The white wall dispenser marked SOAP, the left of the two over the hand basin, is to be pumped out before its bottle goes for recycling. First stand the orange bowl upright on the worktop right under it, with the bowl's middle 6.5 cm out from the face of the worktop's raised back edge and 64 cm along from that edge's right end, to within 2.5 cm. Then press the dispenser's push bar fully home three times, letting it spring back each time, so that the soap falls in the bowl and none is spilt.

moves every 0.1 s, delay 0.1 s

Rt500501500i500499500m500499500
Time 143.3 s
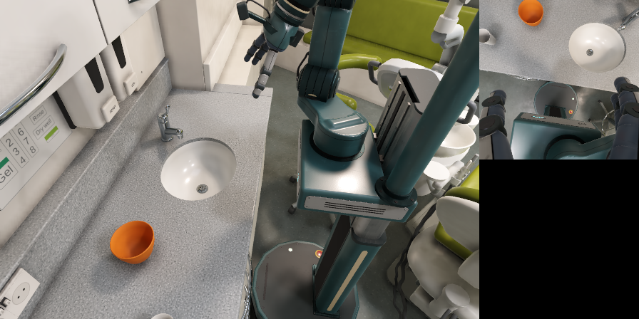C545 R503573390457590504495493600106t500437622i510562623m490562623e551543435

R493505500500499501500t500509500i500491500m500491500
R483513499500497501500t500512500i500488500m500488500
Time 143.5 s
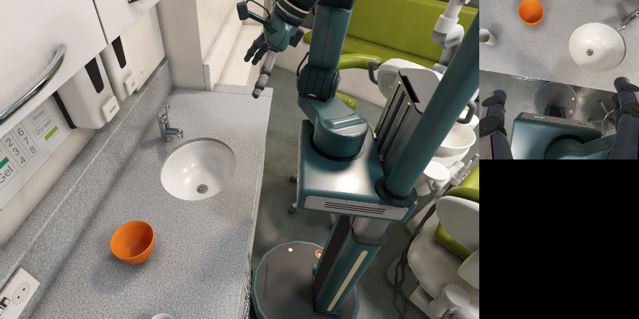C545 R503573389456590504495493600106t500438622i510561623m490561623e551543435

R474520497500496502500t500511499i500489499m500489499
R468526496501494503500t500508499i500490499m500490499
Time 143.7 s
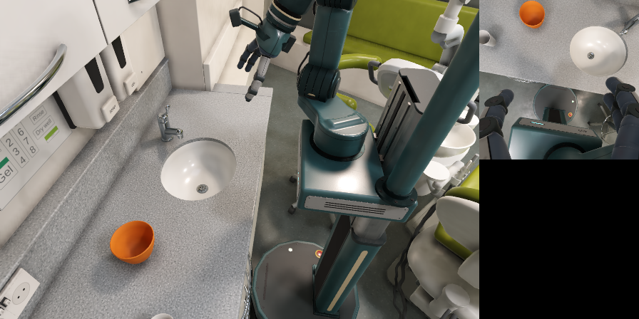C545 R498577389456590503492493599091t500447623i510552624m490552624e552543434

R463530495501492504500t500506500i500489500m500489500
R460533494500491505500t500506500i500488500m500488500
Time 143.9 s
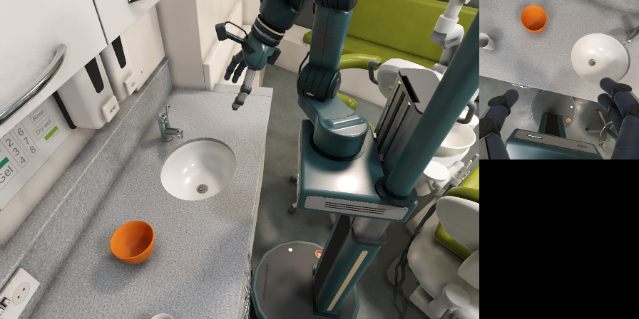C545 R490583388453589502487491599081t500451622i510546623m490546623e551543433

R460535493500490506500t500506500i500488500m500488500
R461536492500489506500t500507500i500488500m500488500
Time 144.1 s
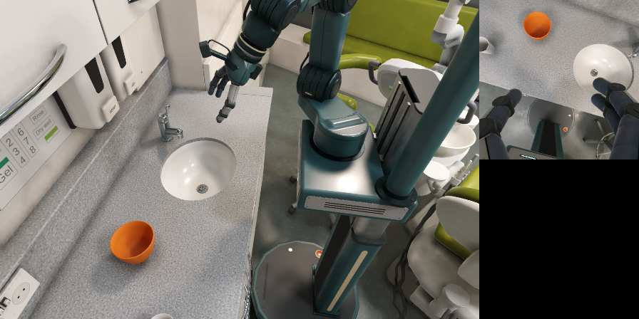C545 R484589387451587499483491598073t500454622i510541623m490541623e549543430

R462537491499489506500t500508500i500488500m500488500
R463538490499488507500t500509500i500488500m500488500
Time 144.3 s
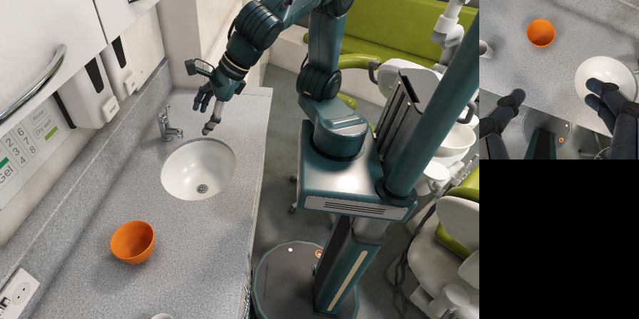C545 R473599384447585494473490596059t500459622i510532623m490532623e545544427

R465540489500487507500t500509500i500490500m500490500
R467541487499487507500t500509500i500495500m500495500
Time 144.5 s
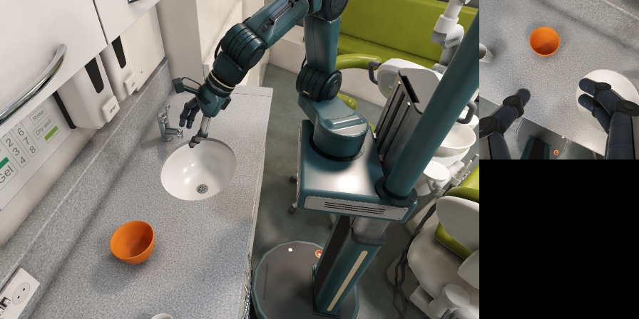C545 R466605382445583491467489594050t500463622i510527623m490527623e540545424

R468541486499487507500t500512500i500496500m500496500
R470542486499487507500t500503500i500499500m500499500
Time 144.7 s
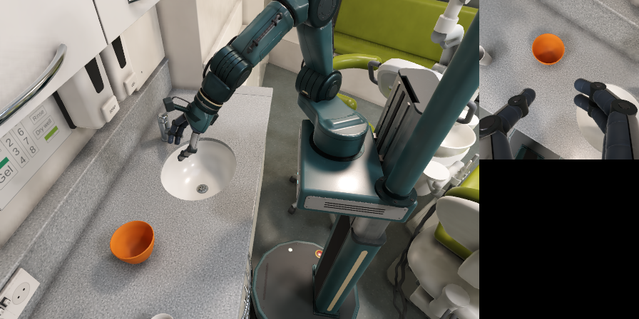C545 R457616379442580484457487589038t500470622i510522623m490522623e534547420

R473544485498487507500t500507498i500492498m500492498
R476546484497487507500t500504500i500499500m500499500
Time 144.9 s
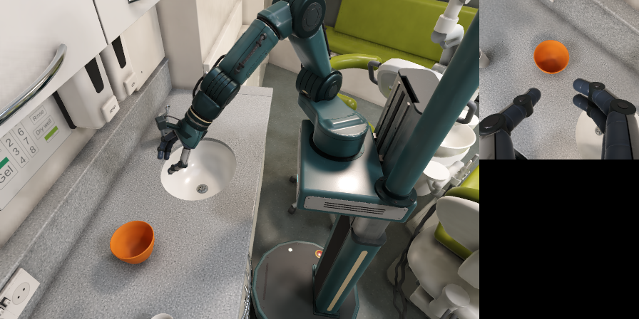C545 R450626375440577478449485585033t500473622i510521623m490521623e527551416

R480547483497488507500t500507499i500496499m500496499
R483547483498488507500t500514496i500492497m500492497
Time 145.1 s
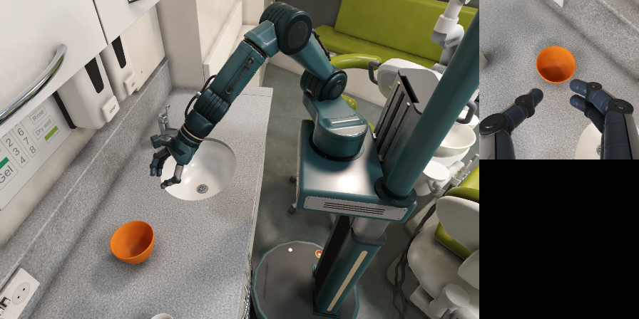C545 R444637371439573470442484580027t500477622i510518623m490518623e521559413

R486548482498488506500t500502500i500501500m500501500
R488550481497489506500t500497501i500505501m500505501
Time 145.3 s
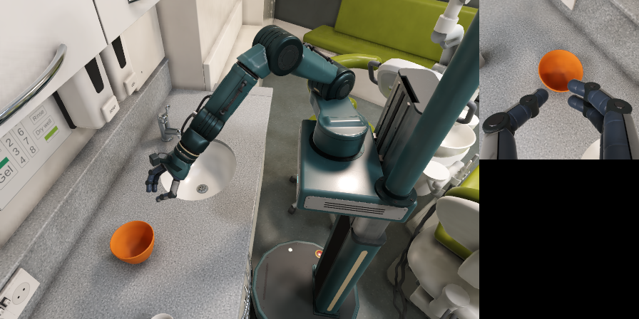C545 R441647367439570464436482575015t500484620i510514621m490514621e517570410

R491549482497490505500
R494545483498491504500t500497501
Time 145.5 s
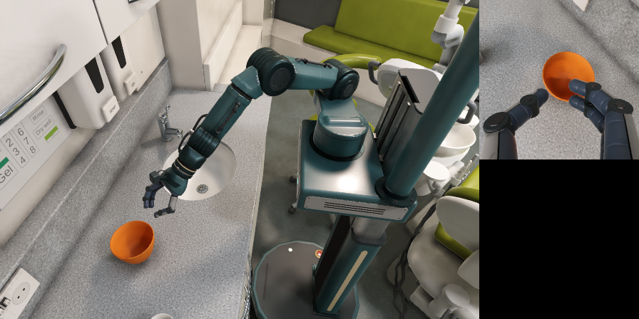C545 R439655364439568460432481571020t500482621i510517622m490517622e513582408

R495539485498493504500
R496533487498495503500
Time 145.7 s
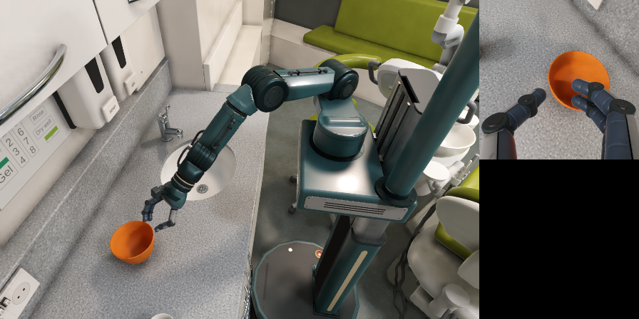C545 R437668359440565454427480566026t500479622i510520623m490520623e511592407

R498522491499497502500
hold
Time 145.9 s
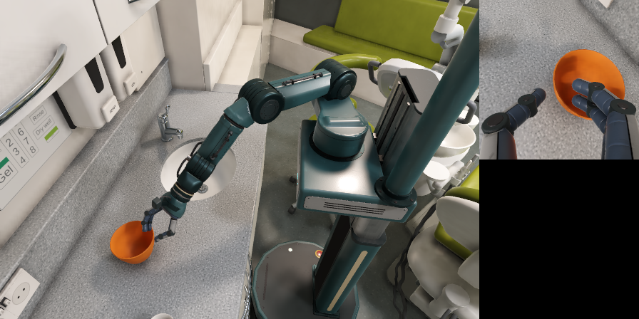C545 R436674356441564451425480563027t500479622i510520623m490520623e509600406

hold
hold
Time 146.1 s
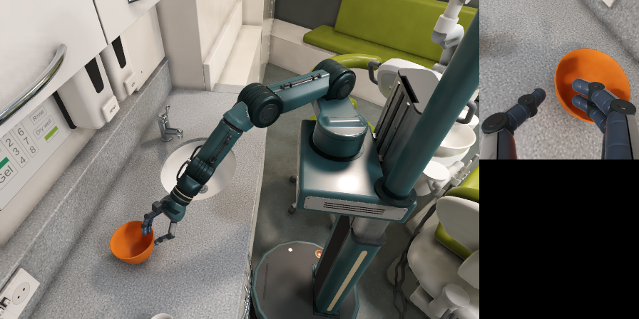C545 R435676356441564451425479563027t500479622i510520623m490520623e508603406

hold
hold
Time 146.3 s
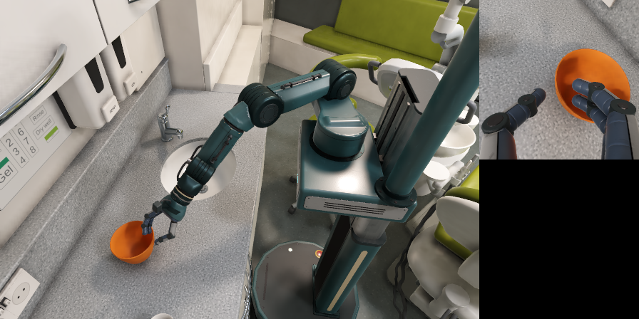C545 R436675356441563451425479563027t500479622i510520623m490520623e509603406

R502499501
hold
hold
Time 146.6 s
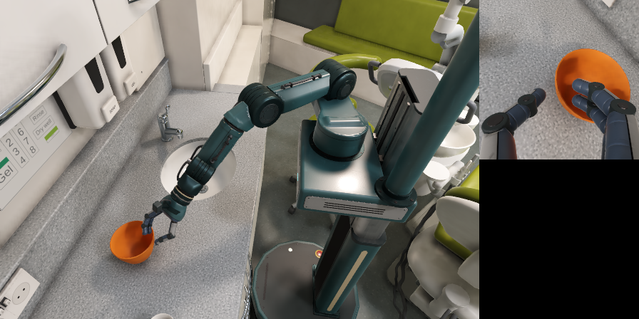C545 R436675356441563451425479563027t500479622i510520623m490520623e509603406

R500501500
R495509497
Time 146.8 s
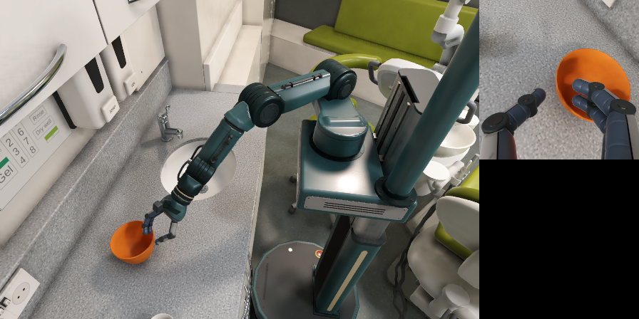C545 R436675356441563451425479563027t500479622i510520623m490520623e509603406

R490517493
R489523491
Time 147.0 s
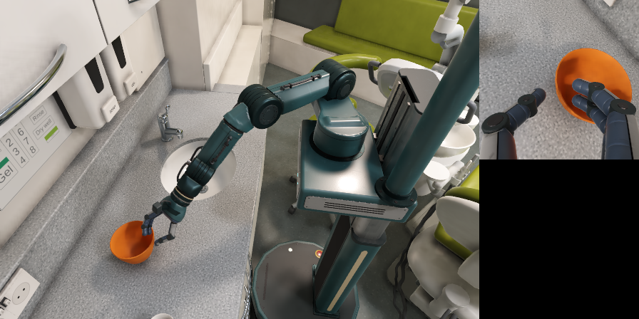C545 R435677355441563451425479563027t500479622i510520623m490520623e508605405

R489524492500500501500
R492520493
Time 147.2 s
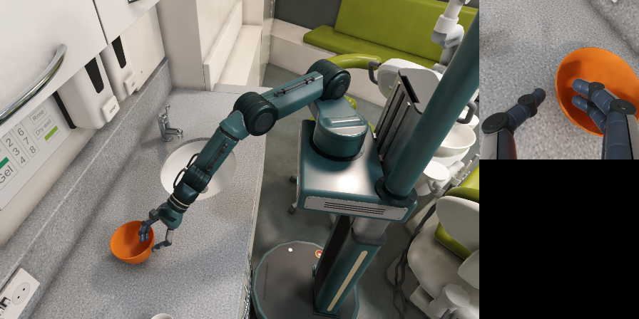C545 R432682353441564451425480563027t500479622i510520623m490520623e505610404

R495515495
R498508498
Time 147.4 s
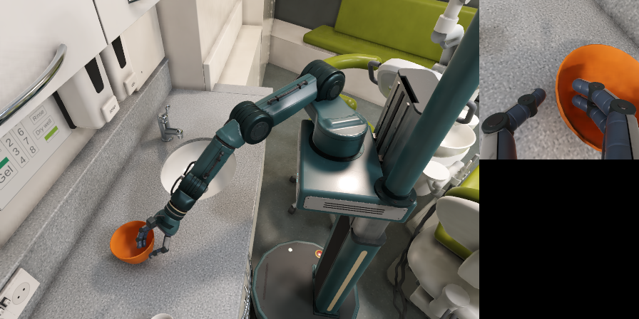C545 R430686352441563450425479563027t500479622i510520623m490520623e503616403

hold
hold
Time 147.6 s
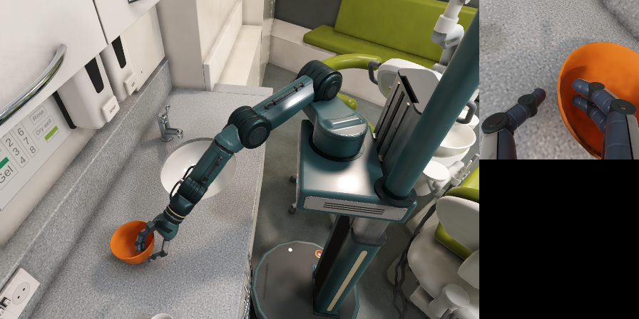C545 R429690351440563450425479563027t500479622i510520623m490520623e502618403

hold
Rt500504500i500497500m500497500
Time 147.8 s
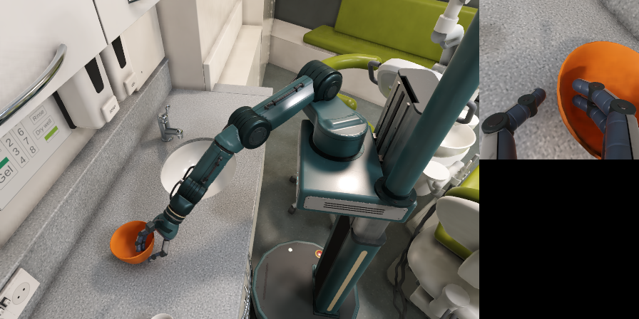C545 R429689351440563451425479563027t500479622i510520623m490520623e502618403

Ri500496500m500496500
Rt500504500
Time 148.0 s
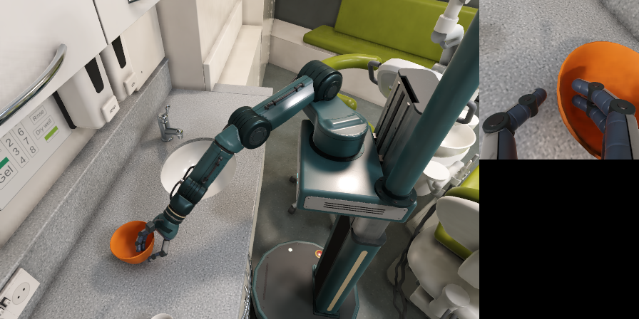C545 R429690351440563451425479563024t500481622i510519623m490519623e502618403

Rt500504500i500496500m500496500
Rt500504500i500496500m500496500
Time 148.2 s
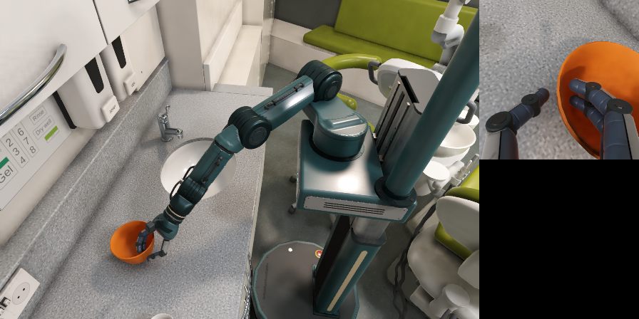C545 R429690351440563451425479563019t500483622i510516623m490517623e502618403

Rt500504500
Rt500504500i500496500m500496500
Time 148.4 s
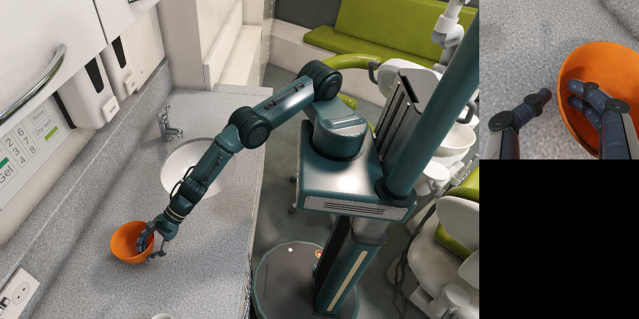C545 R429690351440563451425479563014t500486622i510514623m490514623e502618403

Rt500504500i500496500m500496500
Rt500504500
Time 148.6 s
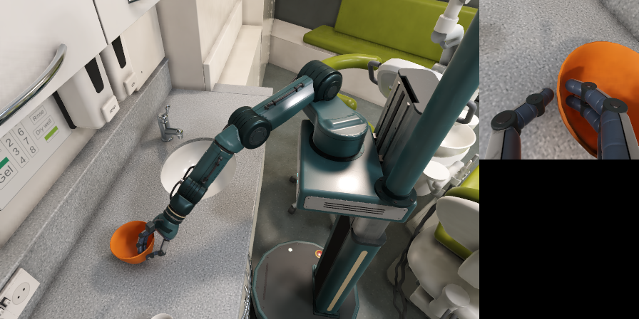C545 R429690351440563451425479563010t500488622i510512623m490512623e502618403

Rt500504500i500496500m500496500
Rt500504500i500496500m500496500
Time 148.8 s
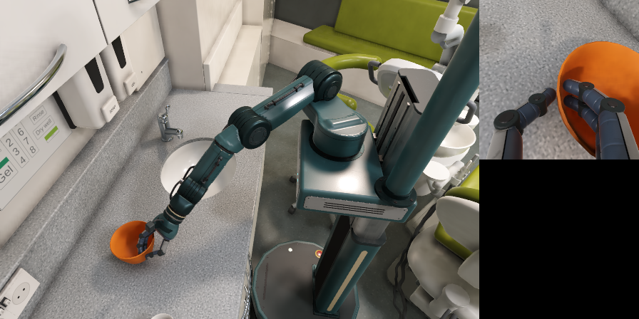C545 R429690351440563451425479563007t500490622i510511623m490511623e502618403

Rt500504500i500496500m500496500
Rt500501500i500499500m500501500
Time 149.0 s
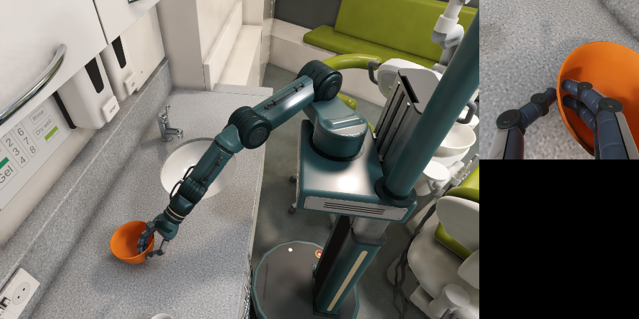C545 R429690351440563451425479563004t500491622i510509623m490509623e502618403

Rt500510495i500493497m500493497
Rt500519489i500486493m500486493
Rt500524484i500480489m500481490
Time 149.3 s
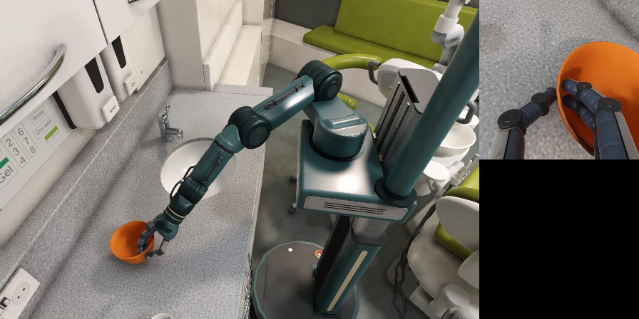C545 R429689351440563451425479563002t500492622i510509623m490508623e502618403

hold
Rt500523485m500481490
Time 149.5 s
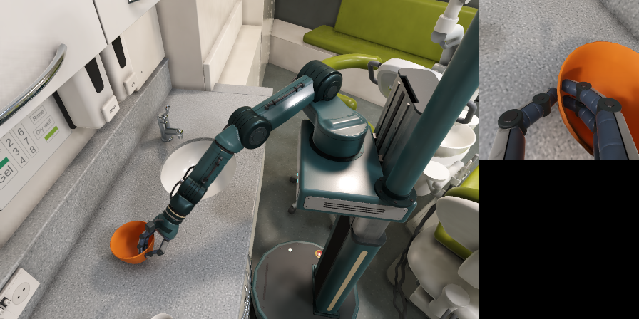C545 R429690351440563451425479563000t500494622i510508623m490508622e502618403

hold
hold
R500490503
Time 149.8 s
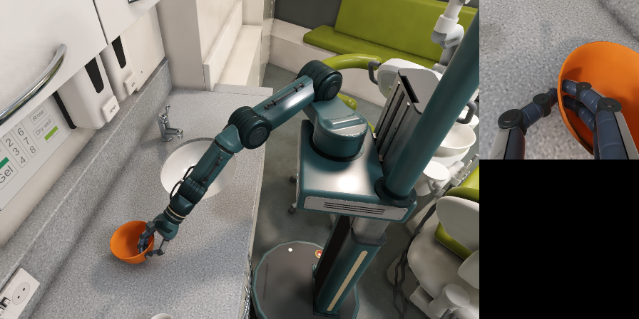C545 R429690351440563451425479563000t500494621i510508622m490507622e502619403

R499481507
R497478516500502501500
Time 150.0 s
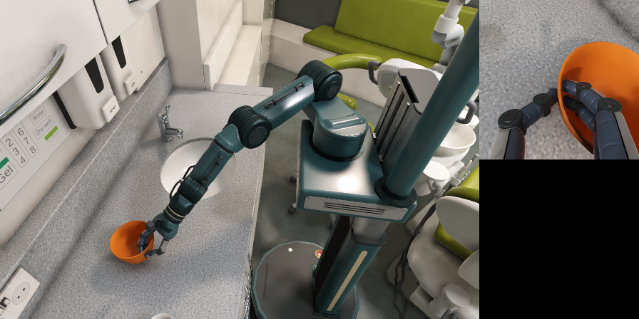C545 R429688351440563451425479563000t500494621i510508623m490507622e502617403

R494479525500504501500
R491482535501507501500e504487515
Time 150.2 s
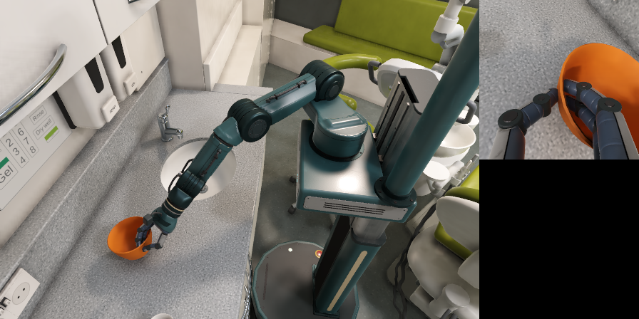C545 R428683354439563451426478564000t500494621i510508623m490507622e502612404

R487486543501509502500e507495519
R485491548501511503500
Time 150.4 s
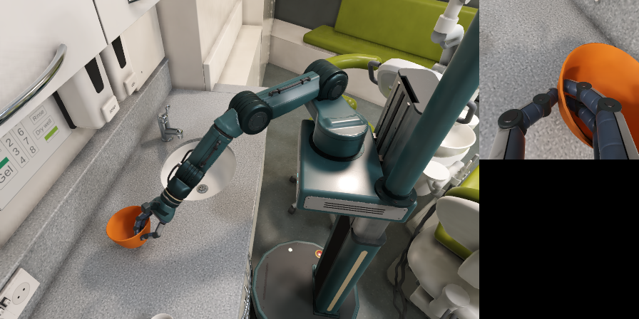C545 R426680362437563455430478568000t500494621i510508623m490507622e503609408

R486496550502512502500
R486498550502512502500
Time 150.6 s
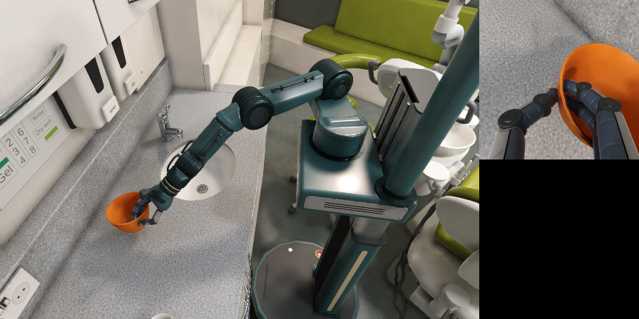C545 R422678372432562461436476573000t500494621i510508623m490507622e504609412

R485501550502513503500
R485503550502513503500
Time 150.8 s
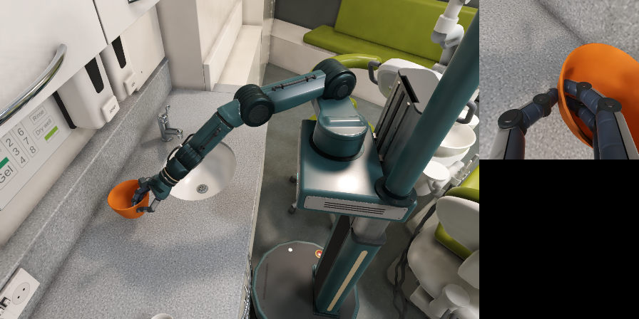C545 R419677381429562466441475577000t500494621i510508623m490507622e505610416

R485504549502513502500
R485505548503512502500t500522486i500479489
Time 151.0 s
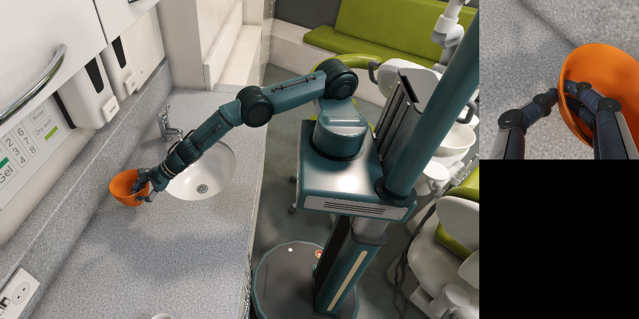C545 R415678395424560476452472583000t500494621i510508623m490507622e506614420

R486505547503511502500
R488506542502510502500
